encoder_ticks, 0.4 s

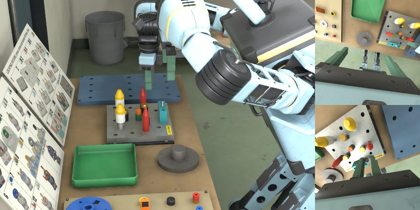R joints 127 30 -89 110 -78 93 -86, 437 -93 109, 0 0 -100, -23 -97 0, 19. L joints 143 37 -78 106 -59 110 -104, 401 163 281, 0 0 -100, 0 -100 0, 110. Torso joints 417. Base. Camera 541 1476 855, -7 -88 -46, -100 9 0
3498,2385,1037,3300,1159,3108,1071,19,3679,2474,1162,3248,1373,3303,867,110,417,0,0,2048

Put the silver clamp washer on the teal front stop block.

3478,2308,1047,3333,1147,3091,1042,0,3679,2474,1161,3248,1373,3302,867,110,417,0,0,2048
